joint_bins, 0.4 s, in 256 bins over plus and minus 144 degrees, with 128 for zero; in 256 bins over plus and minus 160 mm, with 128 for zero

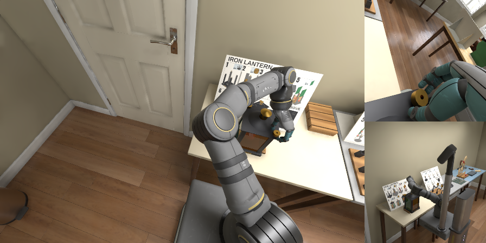R joints 129 -65 97 94 30 93 107, 413 -80 197, 0 0 -100, -83 -56 0, 33, tips 13 16 105, 20 62 105, 5 62 105. Torso joints 567. Base. Head 16 56. Camera 8 179 747, 54 15 -83, 28 -96 0

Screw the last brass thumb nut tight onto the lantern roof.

113 135 125 144 122 103 104 104 128 128 128 128 128 128 129 128 129 128 128 128 128 128 128
